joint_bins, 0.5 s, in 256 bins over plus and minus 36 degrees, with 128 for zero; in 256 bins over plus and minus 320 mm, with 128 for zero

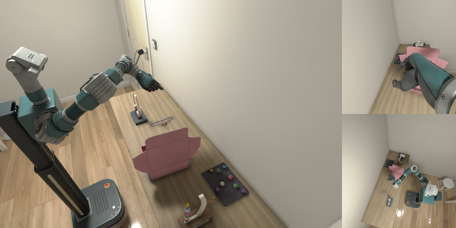R joints 129 20 -117 92 -105 102 -10, 635 -125 450, 70 -7 -71, -10 -100 1, 21, tips 15 22 124, 15 72 125, 7 43 74, -10 40 66, -21 39 60. Torso joints 723. Base. Camera 271 -947 1000, 35 68 -65, 87 -49 -4

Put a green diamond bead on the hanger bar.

128 128 128 128 128 128 128 55 128 128 128 128 128 128 128 128 128 128 128 128 128 128 128 128 142 80 121
